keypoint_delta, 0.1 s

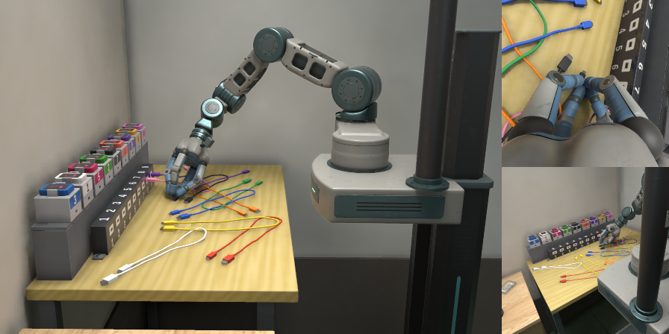R -212 455 1388, -37 71 -59, -91 -14 40, 9, tips 0 -17 158, 10 0 159, 0 11 160, -11 0 160. Base. Camera 479, 0 27 96, 100 0 0

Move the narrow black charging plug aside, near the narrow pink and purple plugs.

R499489498493498504509501496t500507497i489500494m500489493r511500493 B500500500
